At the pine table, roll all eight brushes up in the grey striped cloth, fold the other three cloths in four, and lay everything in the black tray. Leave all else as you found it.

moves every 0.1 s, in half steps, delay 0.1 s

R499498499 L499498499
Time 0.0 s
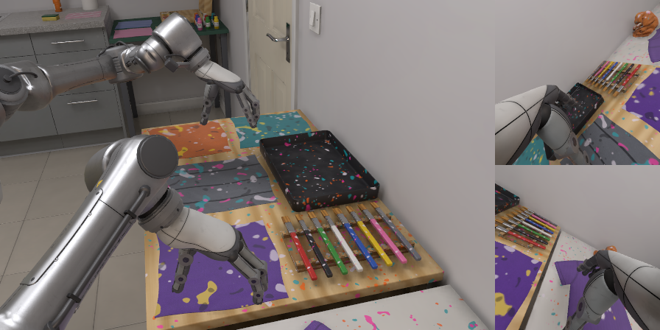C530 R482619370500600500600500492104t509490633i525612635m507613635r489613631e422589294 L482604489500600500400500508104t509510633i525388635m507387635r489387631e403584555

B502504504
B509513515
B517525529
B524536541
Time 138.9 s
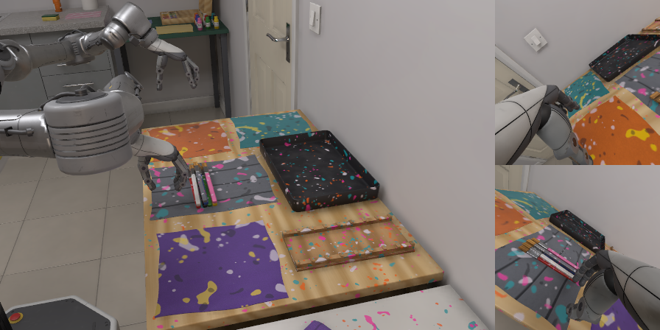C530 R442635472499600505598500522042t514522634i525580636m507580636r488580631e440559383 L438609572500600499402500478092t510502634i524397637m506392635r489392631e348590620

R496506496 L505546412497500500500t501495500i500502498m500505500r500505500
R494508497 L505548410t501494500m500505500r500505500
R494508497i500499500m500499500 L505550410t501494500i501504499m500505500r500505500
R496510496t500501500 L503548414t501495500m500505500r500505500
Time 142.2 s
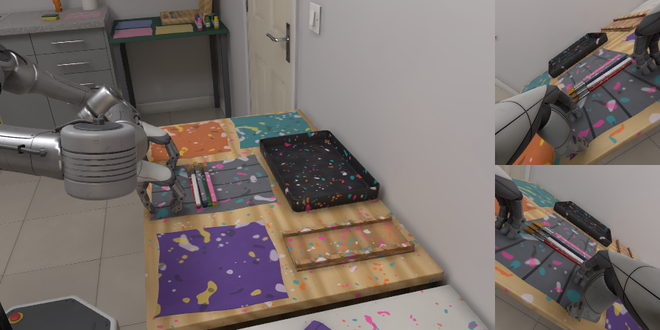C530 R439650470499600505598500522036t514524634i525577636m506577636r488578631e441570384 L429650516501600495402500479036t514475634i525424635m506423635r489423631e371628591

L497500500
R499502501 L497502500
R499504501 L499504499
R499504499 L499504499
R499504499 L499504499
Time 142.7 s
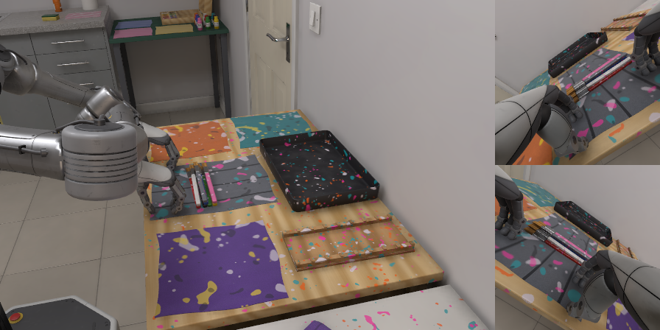C530 R439651470499600505598500522036t514524634i525577636m506577636r488578631e441571385 L429651516501600495402500479036t514475634i525424635m506423635r489423631e371629591

L497504500
R497504500 L497504500
hold
L499504499
R497504500501500501500
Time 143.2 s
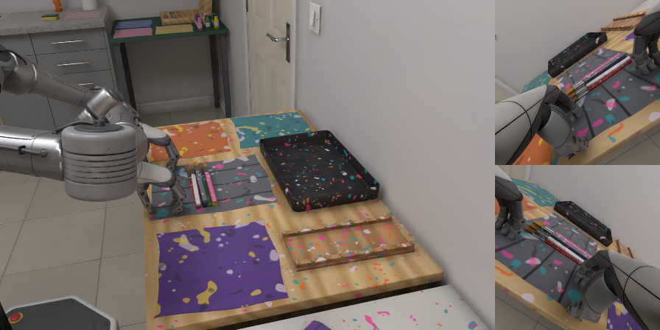C530 R439651470499600505598500522036t514525634i525577636m507577635r488578631e441571385 L429651516501600495402500479035t514475634i525424635m506423635r489423631e371629591

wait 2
Rt500501500i500498500m500499500r500499500 Lt500498500i500502500m500501501r500502500
R499504499t500503499r500495500 Lt500496499r500505500
R500502500t501510498i500494499m500498500r500494500 L500504500t501490498i500505499m500502500r500506500
Rt501519496i499490498m500495499 L500504500t501484496i499508498m500504499r500505500
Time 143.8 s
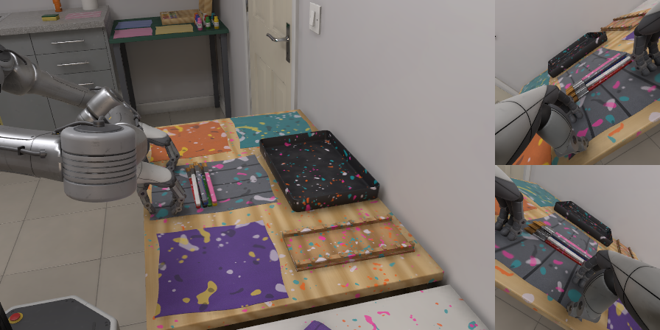C530 R439651470499600505598500522035t514525634i525575636m506576635r488576631e441571384 L429651516501600496402500479033t514474634i525425635m506424635r489425631e371629591

R500502500t502525493i499486496m500493498r500497500 L500502500t502479494i499511497m500506498
R501502499t502521493i499487496m500492498r500497500 L500502500t501480493i499511497m500507498r500502500
R503502500t500510497i499493498m500494499r500496500 L501500501t501485495i499509498m500506499r500502500
Rt497483506i501508503m500502502r500499500 L500500500t499492498i500506499m500505500r500503500
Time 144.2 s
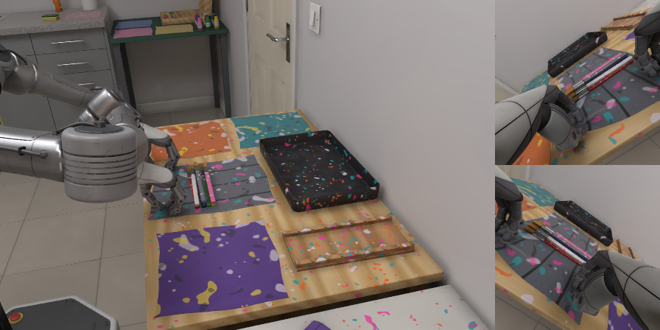C530 R439652470499600505598500522000t519549628i524562632m507570633r488571631e441571384 L430652516501600496402500479004t518453629i524436632m506430633r489430631e371629591

R500500500t497484507i501506504m500501503r500499500 L500502500t499495499i500506499m500504500r500504500
R500500500t497489504i501506502m500504502r500497500 L501502499t499496499m500504500r500504500
R501504501t500505499i500498500m500500501 L503502500t499496499r500504500
R501504501t501516495i499492497m500497499r500496500 Lt499497500i499504499r500503500
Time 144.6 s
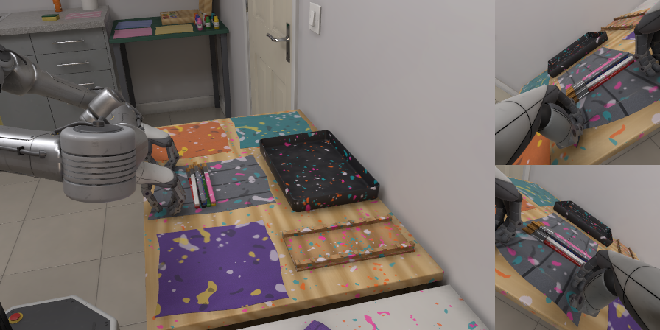C530 R440651470499600505598500522013t516538633i524566635m507568634r488568631e441571384 L430652516501600496402500479000t519450628i524439633m506435633r489434631e371629591

R503504500t502521492i499489496m500495499 L501504501t499496499i499505499m500502500r500503500
Rt501519492i499490496m500495499 L501504501t499496499i499506499m500502500r500503500
R500502500t500509496i499494498m500498500r500498500 L501504501t499492497i499507498m500503500
R500500500t500511496i499492498m500498500 L501504501t500490496i499508497m500504499
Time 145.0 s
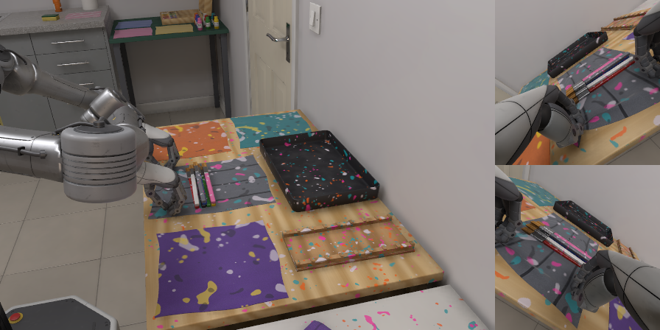C530 R441652471499600505598500522000t519551629i524561633m507563632r488564631e441571384 L431652517501600495402500479000t519450629i524440633m506437633r489438631e371629591

R503500500t500509496i499493498 L503504500t500487494i499509496m500504499r500502500
Rt500512495i499491497m500497500r500498500 L503504500t501486494i499511496m500505499
R503502500t498489505i501505502m500504503r500499500 L501502501t501485494
R503502500t498492505i501501502m500501503r500496500 L501502501t501485493i498511496m500504499
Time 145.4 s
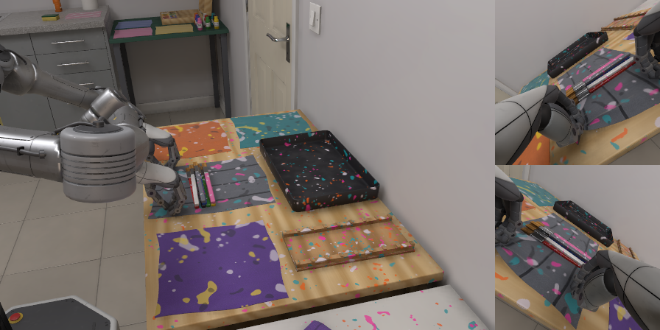C530 R441652471499600505598500522000t519551630i524560633m507561633r488562631e441571384 L432652517501600495402500479000t519449630i524441633m506439633r489440631e371629591

Rt499495504m500500503r500496500 L501504501t501484493i498512495m500505499r500501500
Rt500500502i500499501m500498502r500495500 L501504501t501484492i498513495r500502500
R500504500t500501501i500497501m500497501r500495500 Lt501484492m500505498
Rt500503500i500496500m500496500r500495500 Lt501484492
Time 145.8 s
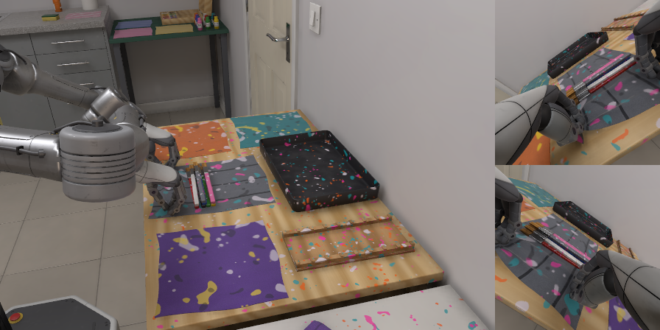C530 R442651471499600505598500522000t518546634i525561635m506560635r488558631e441571384 L432652517501600495402500479000t519449630i525440634m506441633r489441631e371628591

R499504499i500494500m500496500r500495500 L500502500t501483492i497513495m500505498r500501500
Rt501504500i500494499m500496500 Lt501483492
Ri500493499m500496500 Lt501483492
Rm500495500 Lt501483492i498514494
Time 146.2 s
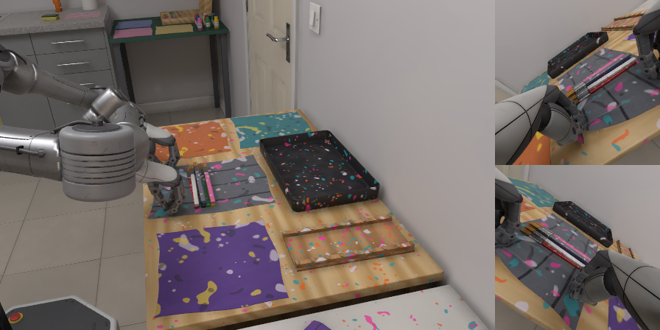C530 R442651471499600506598500522000t518547635i525557636m506556635r488552631e441571384 L432652517501600495402500479000t519449630i524441634m506441634r489443631e372628591

Rt501508497i498494498m500499499 Lt501483492m500506498
Rt502520492i496487495m500496497 Lt501483492r500501500
Rt504531486i495482492m499493496 Lt501483491
Rt504532485i495480491m499492496 Lt501482491
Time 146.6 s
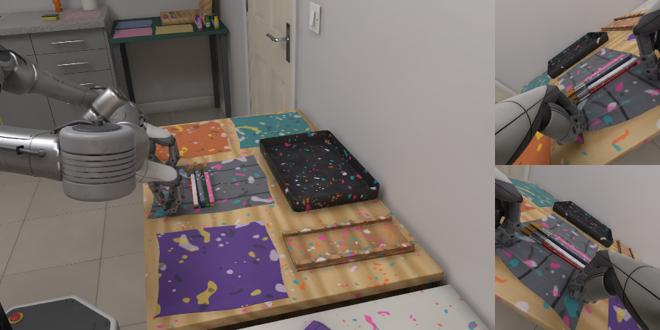C530 R442651471499600505598500522000t518549635i526556636m507554635r488551631e441571384 L432652517501600495402500479000t519449631i525441635m506441634r489443631e372628591

Rt504532485 Lt501482491
Rt504532485 Lt501482491
Rt504531486 Lt501482491
Rt504531486 Lt501482491
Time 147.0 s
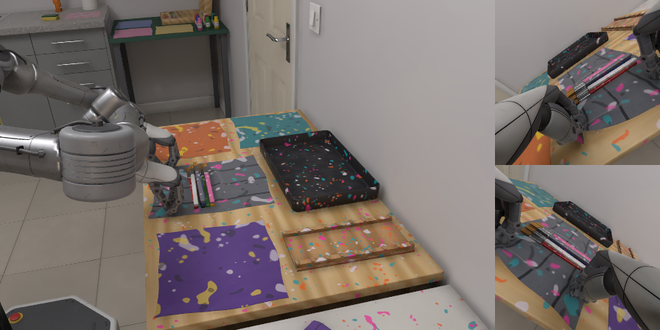C530 R442651471499600506598500522000t518550635i524558637m506552634r488551631e441571384 L432652517501600495402500479000t519449631i525441635m506441634r489444631e372628591

Rt504531486 Lt501482491
Rt504531485 Lt501482491
Rt504530485 Lt501482491
Rt504530485 Lt501482491
Rt503530485 Lt501482491
Rt503530485 Lt501482491
Rt503530485 Lt501482491
Rt503530485 Lt501482491
Rt503530486 Lt501482491
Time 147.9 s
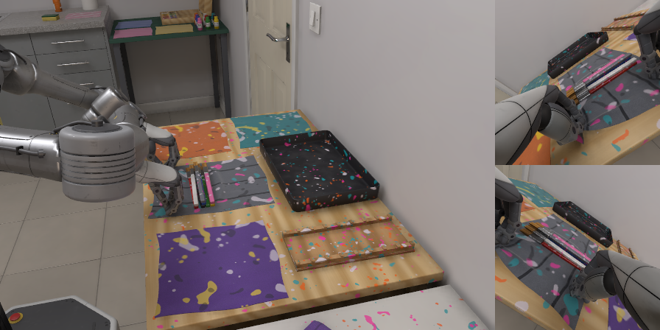C530 R442651471499600506598500522000t518550635i524558637m506551633r488551631e441571384 L432652517501600496402500479000t519449631i525441635m506441634r489444631e372628591

Rt503530486 Lt501482491
Rt503530486 Lt501482491
Rt504530485 Lt501482491
Rt504530485 Lt501482491
Rt504530485 Lt501482491
Rt503530486 Lt501482491
Rt503530486 Lt501482491
Rt503530486 Lt501482491
Rt504530485 Lt501482491
Rt504530485 Lt501482491
Rt503530485 Lt501482491
Rt503530486 Lt501482491
Rt503530486 Lt501482491
Rt503530486 Lt501482491
Rt503530485 Lt501482491
Rt503530485 Lt501482491
Rt503530485 Lt501482491
Rt503530486 Lt501482491
Rt503530486 Lt501482491
Rt503530486 Lt501482491
Rt503530485 Lt501482491
Rt503530485 Lt501482491
Rt503530485 Lt501482491
Rt503530486 Lt501482491
Rt503530486 Lt501482491
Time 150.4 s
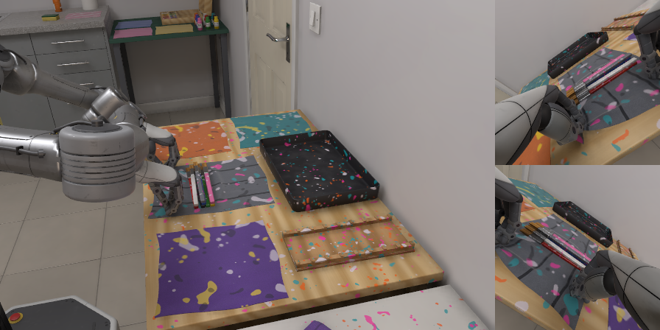C530 R442651471499600506598500522000t518550635i524558637m506550633r488551631e441571384 L432652517501600496402500479000t519449631i525441635m506441634r489444631e372628591

Rt503530486 Lt501482491
Rt503530486 Lt501482491
Rt503530485 Lt501482491
Rt503530485 Lt501482491
Rt503530485 Lt501482491
Rt503530486 Lt501482491
Rt503530486 Lt501482491
R500498500t503530486 Lt501482491
R500494500t503529486i497479491 Lt501482491
R499494501t501518492i498485494m500500499r500503500 Lt501482491
Rt500505497i499490496m500502501 L499504501t501482491
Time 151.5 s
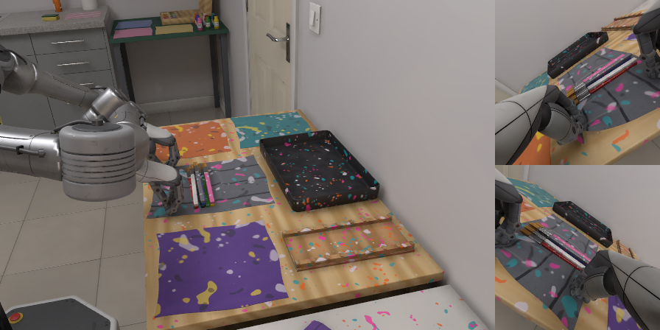C530 R442651471499600505598500522000t519551634i523559637m506550633r488551631e441571384 L432652517501600495402500479000t519449631i525441635m506441634r489444631e372628591

R497496500499500499500t499492500i501498498m501507502r500507500 Lt501482491
R497498500t499495500i500496498m501504502r500502500 Lt501482491
R496498501499500499500t499493500i500501499m500507502r500504500 Lt501482491
R496500501499500499500t499496500i501500500m500504501 Lt501482491
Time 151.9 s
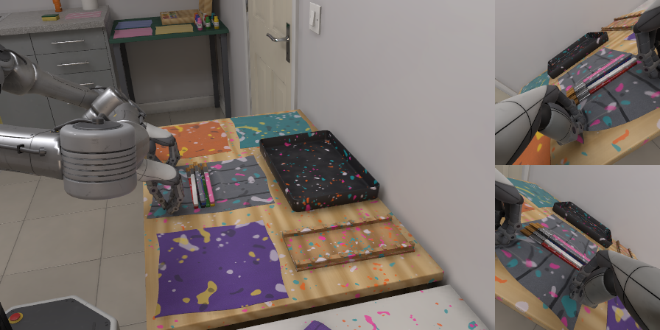C530 R441650471499600505598500522000t518546634i525558636m507555635r488557631e441570384 L432652517501600495402500479000t519449631i525441635m506441634r489444631e372628591

Rt499495500i500504500m500505500r500505500 Lt501482491
R496498501499500499500t500498500i500502500m500502500r500502500 Lt501482491
R494498500497500497500t499496500i499504500m500505500r500505500 Lt501482491
Rt500498500i500502500m500502500r500502500 Lt501482491
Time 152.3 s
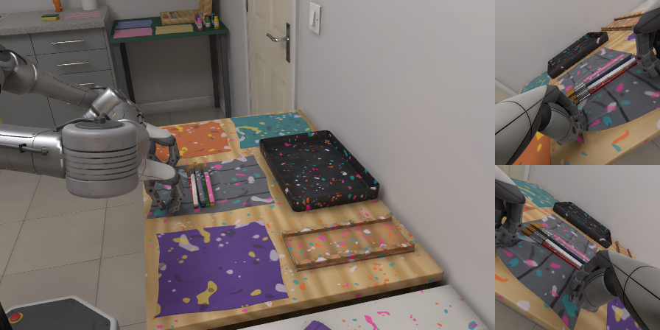C530 R441650471500600504598499522003t517541634i525560635m506560635r488560631e441570385 L432652517501600495402500479000t519449631i525441635m506441634r489444631e372628591

R496500501499500499500t499495500i500505500m500505500r500505500 Lt501482491
Rt500498500i500502500m500502500r500502500 Lt501482491
R496498501499500499500t499496500i500504500m500505500r500504500 Lt501482491
Rt500498500i500501500m500502500r500502500 Lt501482491
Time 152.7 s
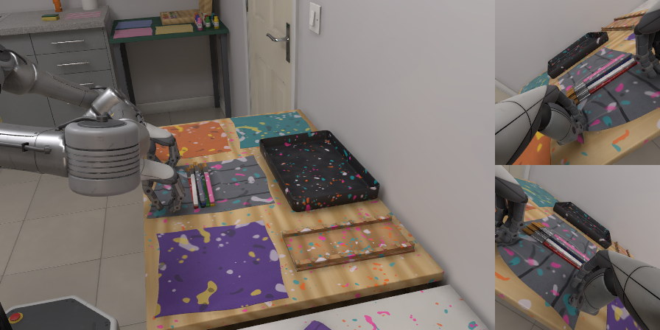C530 R441650471501600503598498522011t516537634i525564635m506564635r488565631e442570387 L432652517501600495402500479000t519449631i525441635m506441634r489444631e372628591

Rt499495500i500505500m500504500r500505500 Lt501482491
R499500499t499493500i500507500m500506500r500507500 Lt501482491
Rt498491500i500510500m500509500r500510500 Lt501482491
Rt498489500i500511500m500511500r500511500 Lt501482491
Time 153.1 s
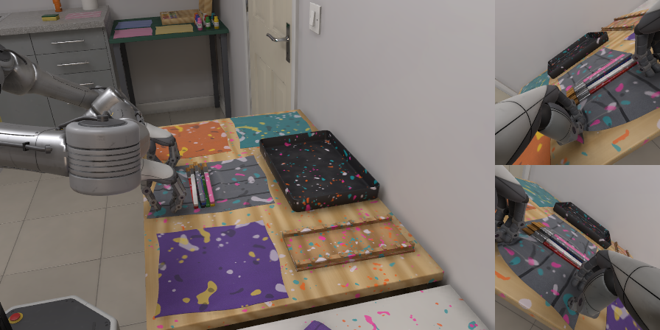C530 R440650471502600502598498522023t515531634i525570635m506570635r488571631e442570387 L432652517501600495402500479000t519449631i525441635m506441634r489444631e372628591

Rt498491500i500510500m500510500r500509500 Lt501482491
Ri500506500 Lt501482491
Lt501482491
Lt501482491
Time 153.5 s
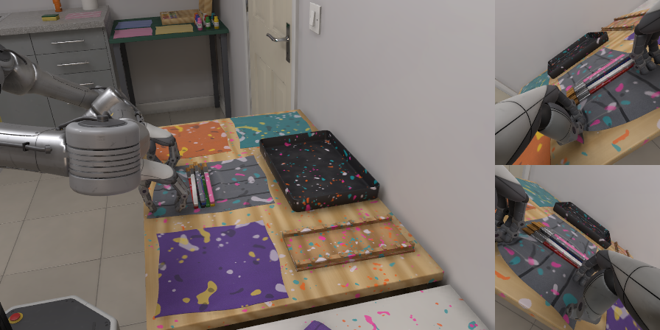C530 R440650471502600502598498522045t514521634i525581635m506582635r488582631e442570387 L432652517501600495402500479000t519449631i525441635m506441634r489444631e371628591

Rt500499500 Lt501482491
R496502501 Lt501482491
R493506504 Lt501482491
R490508504 Lt501482491
R491508503 Lt501482491
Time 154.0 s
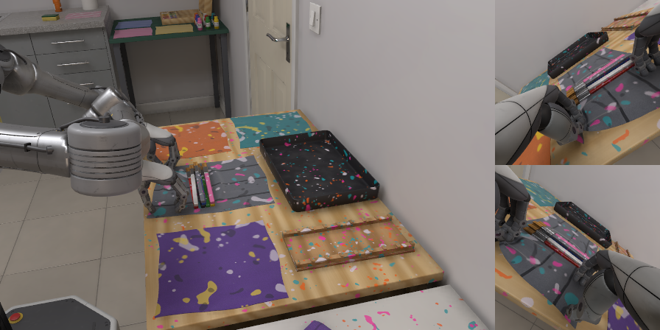C530 R440651471502600502598498522045t514520634i525581635m506582635r488582631e442571388 L432652517501600495402500479000t519449631i525441635m506441634r489444631e371628591

R494508503 Lt501482491
Lt501482491
R497506503t500497500 Lt501482491
R499504501 Lt501482491
Rt499497500 Lt501482491
R497504500t499497501 Lt501482491
Lt501482491
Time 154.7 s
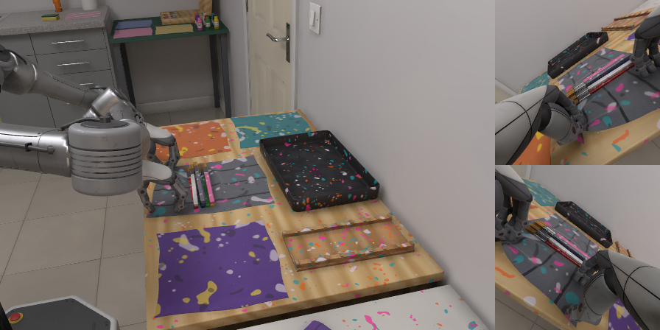C530 R439651472501600502598498522044t514521634i525581635m506582635r488582631e442571388 L432652517501600495402500479000t519449631i525441635m506441634r489444631e371628591

Rt499496501 Lt501482491
R497506500 Lt501482491
Lt501482491
Lt501482491
Rt499495501 Lt501482491
Rt500499500i500498500m500498500r500498500 Lt501482491
R499506501500500497500t500503500m500499500r500495500 Lt501482491
Rt500508499i500495500m500498500r500494500 Lt501482491
R500504500t501516497i499492498m500496499 Lt501482491
Rt502520496i499490498m500494499r500497500 Lt501482491
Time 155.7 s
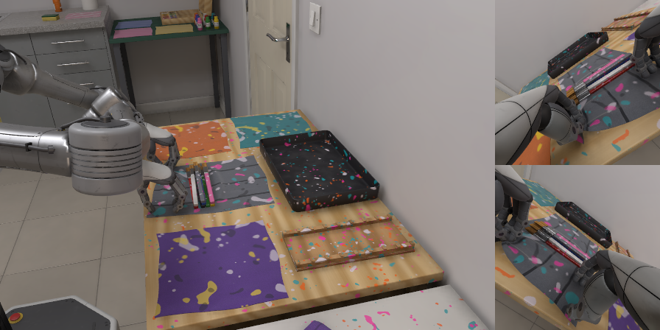C530 R439651472502600502598498522039t514524634i525578635m506580635r488577631e442572389 L432652517501600495402500479000t519449631i525441635m506441634r489444631e371628591

R501504501t501514497i499492498r500497500 Lt501482491
R499502501t498491502i501503501m500500501r500501500 Lt501482491
R499502501t498490503i501505502r501500500 Lt501482491
R499504501t498496502i501502501m500500501r500497500 Lt501482491
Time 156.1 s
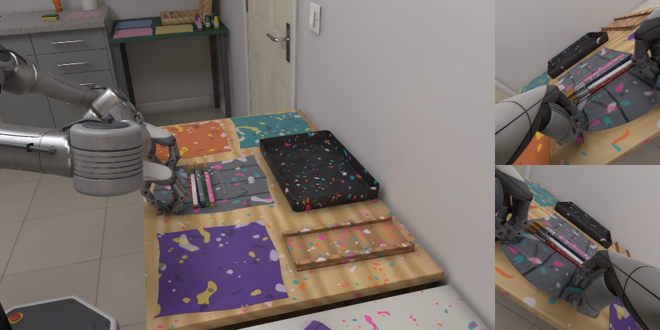C530 R439652472503600502598497522022t516536632i524572634m506575634r488575631e442572389 L432652517501600495402500479000t519449631i525441635m506441634r489444631e371628591

Rt499499501 Lt501482491
R499506499t499500501r500496500 Lt501482491
Lt501482491
R500506500t499501500i500498500m500499500 Lt501482491
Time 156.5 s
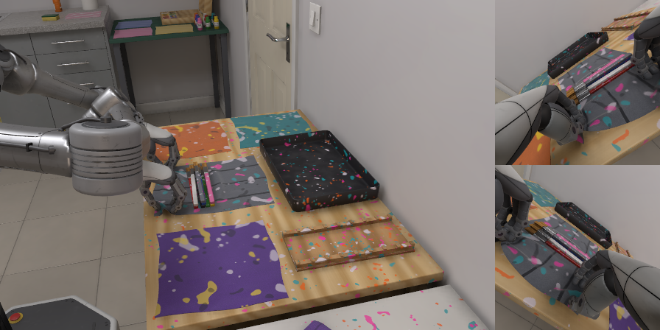C530 R439651472502600502598497522023t516535633i525572635m506575635r489571631e442572389 L432652517501600495402500479000t519449631i525441635m506441634r489444631e371628591

R503506500t500505499i499496500m500497500r500499500 Lt501482491
Rt500510497i499494499m500496499 Lt501482491
Rt501516495i499491497m500494498r500499500 Lt501482491
R500504500t501516495i499490497m500494499r500498500 Lt501482491
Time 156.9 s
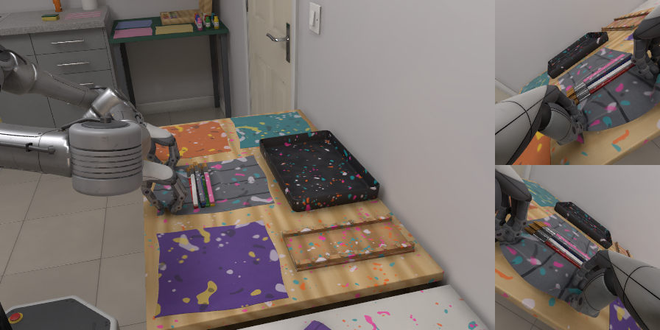C530 R440652472503600502598497522013t517541631i524568634m506572634r489570631e442572389 L432652517501600495402500479000t519449631i525441635m506441634r489444631e371628591

Rt500511496m500495499 Lt501482491
R500504500t499506498r500497500 Lt501482491
Rt499504499m500498500r500497500 Lt501482491
Rt499501500i500497500m500499501r500497500 Lt501482491
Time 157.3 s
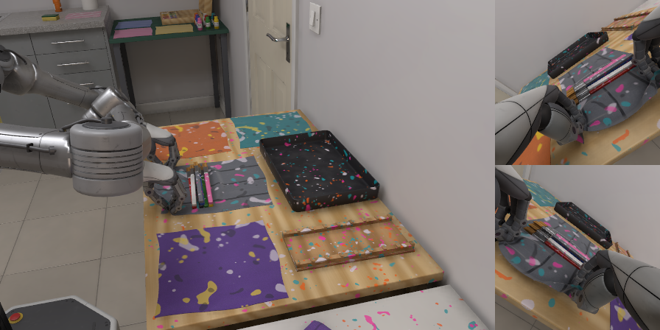C530 R440652472503600502598497522000t519549629i524563633m506567633r489567631e442572389 L432652517501600495402500479000t519449631i525441635m506441634r489444631e371628591

Rt498499501i500499500m500500501 Lt501482491
R497506500t499499501r500498500 Lt501482491
Rt499500501m500500501 Lt501482491
R499506499t499503499i500498500m500499501 Lt501482491
R500506500t500509497i500494499m500498500r500499500 Lt501482491
R500506500t500513494i499492498m500496499 Lt501482491
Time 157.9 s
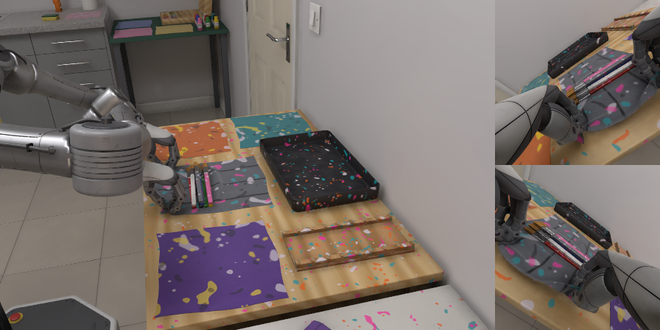C530 R441652472503600502598496522000t518547631i524562633m506565633r489564631e442572389 L432652517501600495402500479000t519449631i525441635m506441634r489444631e371628591

R500504500t501516493i499490497m500496499r500499500 Lt501482491
Rt501517492m500496499r500499500 Lt501482491
R500506500t501518492i499489496m500497499r500498500 Lt501482491
R501506499t501518491i499488496m500497499 Lt501482491
Rt501518491r500498500 Lt501482491
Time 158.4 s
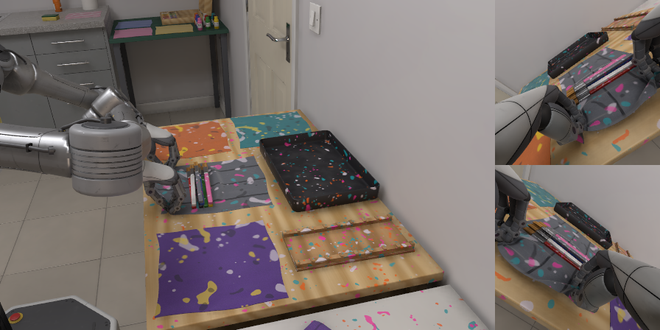C530 R441652472503600502598497522000t518548631i524561633m506562632r489563631e442572389 L432652517501600495402500479000t519449631i525441635m506441634r489444631e371628591

R501506501t501518492i498488496 Lt501482491
Rt501518492m500497500 Lt501482491
R500504500t501519492 Lt501482491
Rt501519491i498487495r500499500 Lt501482491
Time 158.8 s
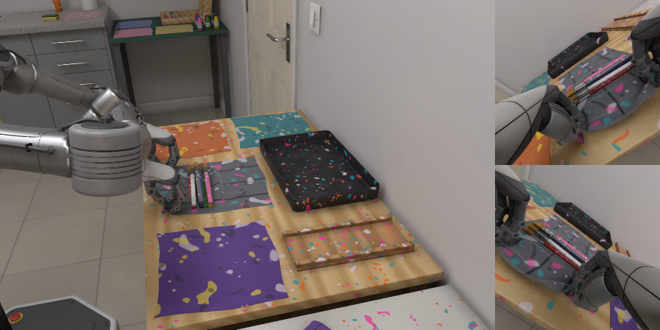C530 R441652472503600503598497522000t518548631i525561634m506561633r489561631e442572388 L432652517501600495402500479000t519449631i525441635m506441634r489444631e371628591

Rt502520491m500496499 Lt501482491
R500506500t502520490r500498500 Lt501482491
Rt502520490 Lt501482491
Rt502520490i497486495 Lt501482491
Rt502520490 Lt501482491
Rt502520490 Lt501482491
Rt502521490 Lt501482491
Rt502521490 Lt501482491
R501502499498500504500t502521490 L501500501499498501500t501482491
R503498500498500507500t502521490 L504496502498498504500t501482491
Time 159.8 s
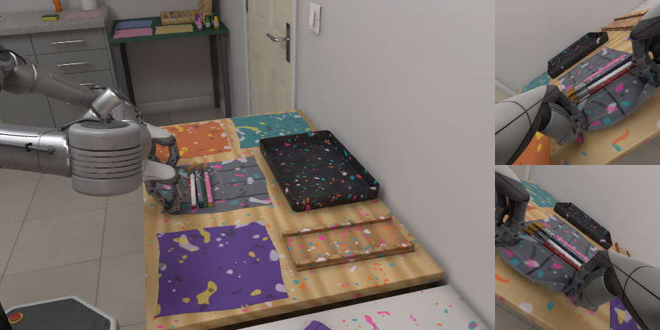C530 R441652472503600502598497522000t518548632i525561634m507560634r489559631e442572389 L432652517501600495402500479000t519449631i525441635m506441634r489444631e371628591

R507492502500502508500t502521490m499496498r500499500 L507490502498500507500t501482491
R508486500498500510500t502521490i497485494 L510482502497500508500t501483491i497515494
R510480499498500513500t502521490 L510478502497500508500t501483492m500506497
R510476502498500513500t502521490 L510476502498500510500t501483492r499501500
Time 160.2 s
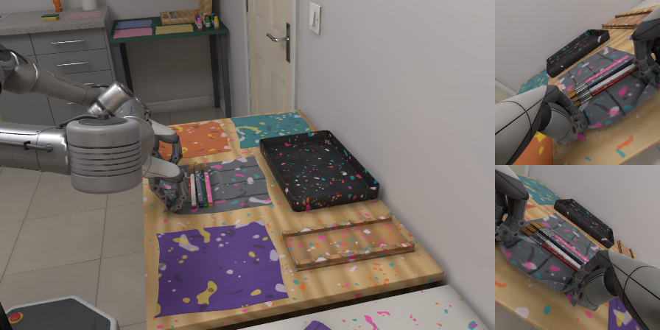C530 R443650473496600501598504522000t519549632i524562635m506559633r489558631e442570387 L434649517496600493403494478000t519448630i525440635m506441634r489444631e373627591

R510478502498500513500t502520490i498484494 L510478502498500510500t501483491
R508480503500500511500t502520490 L510480502498500510500t501483491i497516493m500507497
R507484502500500508500t502521490 L507486502498500507500t501483491
R503488500500500506500t502521490m500496499 L504488502t501483491
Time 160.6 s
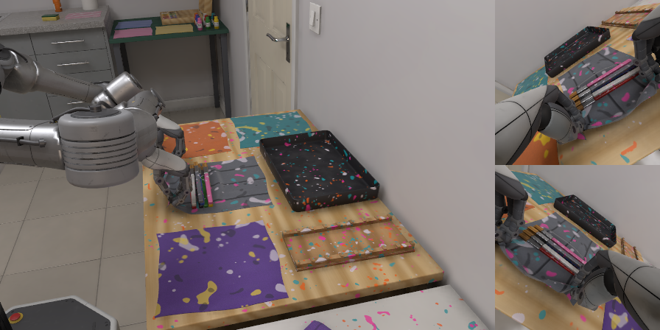C530 R445646473487599500597513522000t519549632i525562635m506559633r489558631e441566386 L436645518488599492403487478000t519448630i524440635m507441634r488445631e377623590

R500494500t502521490 L500494500499500501500t501483491
Rt502521490i497483493r500499500 Lt501482491
Rt502521490m500496498 Lt501482491
Rt502521490 Lt501482491
Rt502521489 Lt501482491i498517493
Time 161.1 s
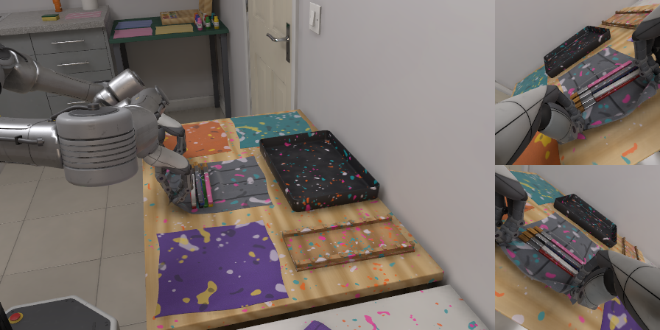C530 R445645473485599500597514521000t519550632i524562635m506559634r489557631e441565385 L436644518487599491403486478000t519448631i524440635m507441635r488445631e378623590

Rt502521489i498482493 Lt501482491
R500498500t502521489 L500496500t501482491
R503496500500500503500t502521489 L506494500t501482491
R510492502t502521490m500495498 L514492503500500503500t501482491e513482502
R516488502498500504500t502521490 L518488505500500506500t501482491e517470506
R521488502500500506500t502521490 L525484506500500506500t501482491r500501500e521458510
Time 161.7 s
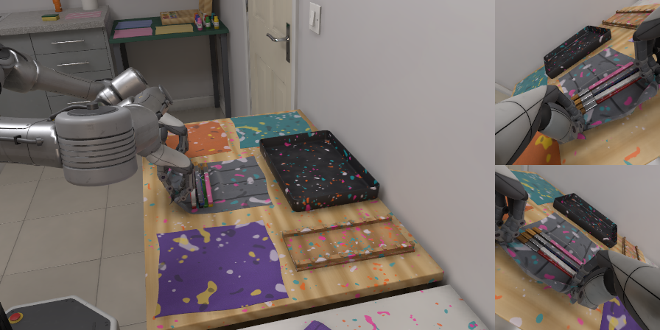C530 R447643474483599499596517521000t519550632i526562636m506559634r489557631e441564385 L439643518485599491404484478000t519448631i524440635m507441635r488445631e380619591

R525486503500500506500t502521490r500499500 L530484508498500504500t501482491e521460508
R525488503498500504500t502521490 L530486508498500504500t501482491e518472502
R524490505498500504500t502521490 L528490506498500504500t501482491
R524494505t502521489 L527494508500500503500t501482491
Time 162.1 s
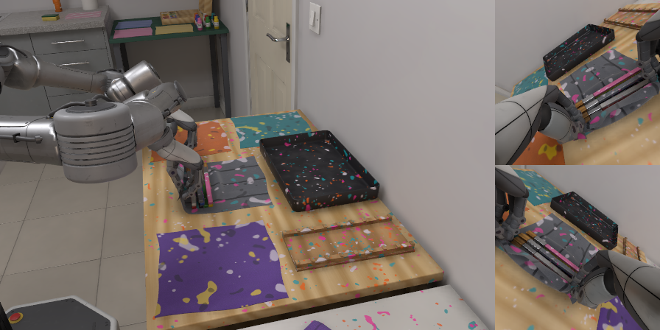C530 R452642474480598499596520521000t519551632i526562636m506559634r489556631e441563385 L445641520482598491404480479000t519448631i524440635m507441635r488446631e383614592

R524498505500500503500t502521489 L527496508500500503500t501482491
R524500505500500503500t502521489 L528498506500500503500t501482491
R527500505500500503500t502521489 L531502506500500503500t501482491
R530500505500500503500t502521489 L531502506500498503500t501482491
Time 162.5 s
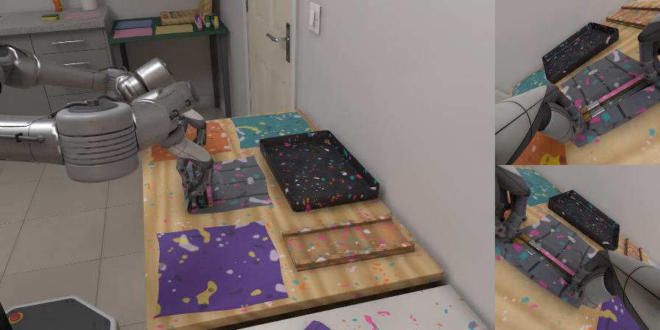C530 R458641475477597498595523521000t519551632i526562636m506559634r489556631e441564386 L451640522479597490405477479000t519448631i524440635m507441635r488446631e386611590

R530500505500500503500t502521489 L530500508500500503500t501482491
R527500505500500503500t502521489 L528500506499500501500t501482491
R523500503t502521489 L525502506499500501500t501482491
R517500503t502521489 L518502505t501482491
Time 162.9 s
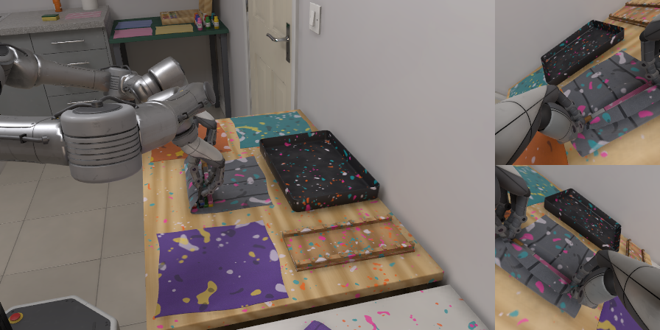C530 R464642477474597498594525521000t519551632i526562636m506559634r489556631e442565388 L458641523476597490406475479000t519448631i524440635m507441635r488446631e389610588

R510498502500500500500t502521489 L511500503500500500500t501482491
R506498500t502521489 L504498502t501482491
Rt502521489 Lt501482491
Rt502521489 Lt501482491
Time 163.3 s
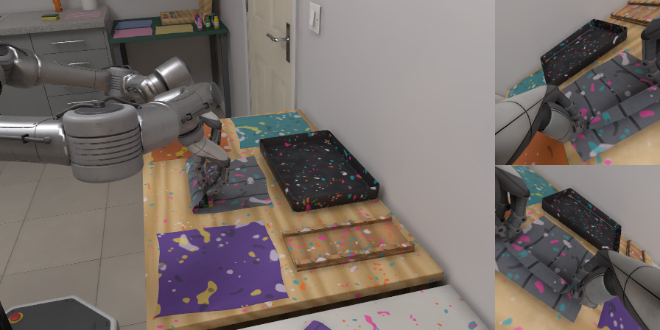C530 R466642477474597498594526521000t519551632i526562636m506559634r489556631e442565388 L460642524476597490406474479000t519448631i524440635m507441635r488446631e389610588

Rt502521489 Lt501482491
Rt502521489 Lt501482491
R497498500499500501500t502521489 Lt501482491
Rt502521489 Lt501482491
R500498500t502521489 L500498500t501482491
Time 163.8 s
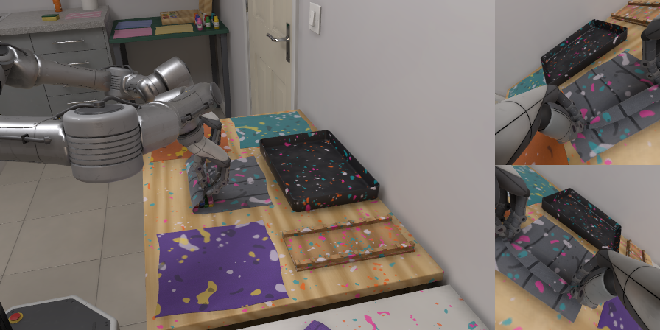C530 R466642477474597497594526521000t519551632i526562636m506559634r489556631e442565388 L460641524476597490406474479000t519447631i524440635m507441635r488446631e389610588

R504498502501500501500t502521489 L506500500500500503500t501482491
R510500502500500503500t502521489 L510500502498500504500t501482491
R517500503500502506500t502521489 L517500503498500504500t501482491
R518500505498502507500t502521489 L520500506497500506500t501482491
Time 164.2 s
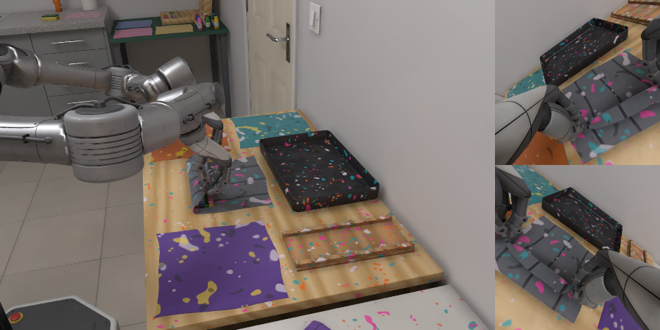C530 R467642477473596497594527521000t519551632i526562636m506559634r489556631e442566389 L461642524475596489406473479000t519447631i524440635m507441635r488446631e390609587

R521502505498500507500t502521489 L521500505498500507500t501482491
R521502505498500507500t502521489 L520502503498500507500t501482491
R520502503500500506500t502521489 L518502502498500507500t501482491
R514502503500500506500t502521489 L514504503498500507500t501482491
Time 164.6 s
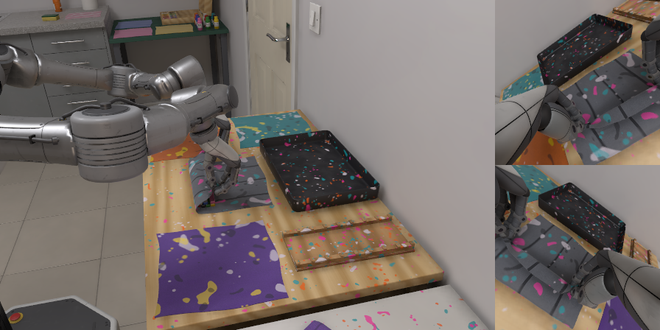C530 R472642479467594496592533520000t519551632i526562636m506559634r489556631e443567392 L466642525470594488408468479000t519447631i524440635m507441635r488446631e393608585

R511506503498500507500t502521489 L511506503500500506500t501482491
R508510503498500507500t502521489 L511510503500500506500t501482491
R510514502498500507500t502521489 L511514503498500507500t501482491
R510516502t502521489 L510516502497500506500t501482491
